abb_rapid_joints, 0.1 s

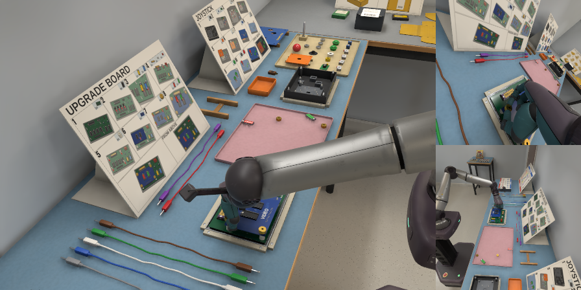R joints -75 52 -55 83 4 63 91, 520 255 34, 0 0 -100, 50 -87 0, 3, tips 18 33 106, 19 59 108, 6 45 63, -10 42 56, -22 42 51. Torso joints 596. Base. Camera 276 859 693, 33 -75 -57, -92 -39 -3
MoveAbsJ [-74.9,51.7,-55.4,82.6,3.8,63.4,90.7], vmax, fine, tool0;
g_MoveTo 3.3;
Set_thumb [18.0,33.5,105.9];
Set_index [18.7,58.8,107.8];
Set_middle [6.4,44.7,62.8];
Set_ring [-10.3,42.3,55.8];
Set_little [-22.1,42.1,50.8];
Set_torso [596.2];
Set_base [0.0,0.0,0.0];

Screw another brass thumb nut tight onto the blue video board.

MoveAbsJ [-74.9,51.8,-55.3,82.7,3.8,63.3,90.8], vmax, fine, tool0;
g_MoveTo 0.0;
Set_thumb [17.3,36.3,104.0];
Set_index [19.4,54.0,105.5];
Set_middle [6.3,44.2,63.4];
Set_ring [-10.6,42.2,55.7];
Set_little [-21.7,42.1,50.7];
